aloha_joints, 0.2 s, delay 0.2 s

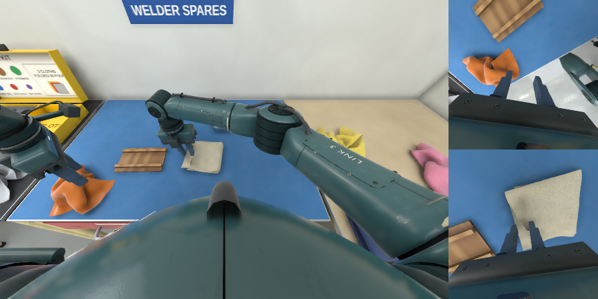R joints 76 -20 -89 50 74 -94 74, 445 137 832, -2 -15 -99, -7 -99 15, 24. L joints 88 94 -80 135 96 -95 -4, 285 357 958, 0 0 -100, -71 -70 0, 44. Torso joints 356. Base. Head 0 52. Camera 105 0 1278, 62 0 -78, 0 -100 0
[1.533, 1.641, -1.393, 2.362, 1.670, -1.667, -0.068, 0.40, 1.330, -0.342, -1.553, 0.871, 1.298, -1.643, 1.294, 0.22, 0.356, 0.000, 0.000, 0.000, 0.000, 0.899]

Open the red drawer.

[1.533, 1.641, -1.393, 2.362, 1.669, -1.667, -0.068, 0.40, 1.328, -0.333, -1.548, 0.886, 1.297, -1.634, 1.301, 0.22, 0.356, 0.000, 0.000, 0.000, 0.000, 0.899]
